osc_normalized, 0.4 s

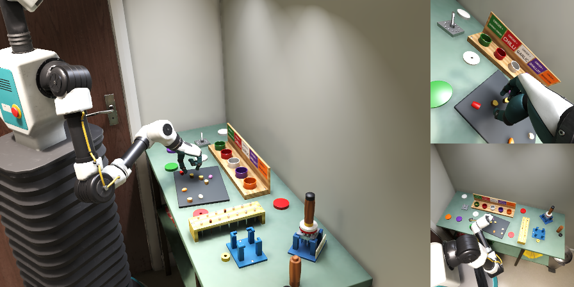R 348 -333 50, 0 0 -100, 87 -50 0, 20, tips 15 23 124, 15 71 125, 6 44 74, -10 40 66, -21 40 60. Base. Camera -712 -1261 873, 71 54 -46, 58 -81 -6

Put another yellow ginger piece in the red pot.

[0.001, 0.001, -0.036, 0.000, 0.000, 0.000, 0.62, 0.000, 0.018, 0.000, -0.003, -0.014, 0.000, 0.000, 0.000, 0.000, 0.000, 0.000, 0.000, 0.000, 0.000, 0.000, 0.000, 0.000, 0.000]
